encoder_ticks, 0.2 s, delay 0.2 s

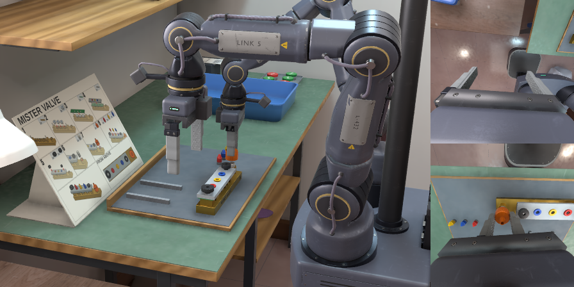R joints 16 24 17 111 -35 52 -164, 418 -251 907, 0 0 -100, -11 99 0, 33. L joints -4 -7 -12 95 -21 90 -8, 327 361 1135, 0 0 -100, 0 -100 0, 110. Torso joints 494. Base. Camera -96 1501 1630, 29 -89 -36, -95 -31 2
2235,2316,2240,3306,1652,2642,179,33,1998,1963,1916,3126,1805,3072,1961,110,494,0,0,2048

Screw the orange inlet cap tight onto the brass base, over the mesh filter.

2233,2316,2241,3311,1648,2638,180,28,1998,1963,1916,3126,1805,3072,1961,110,494,0,0,2048
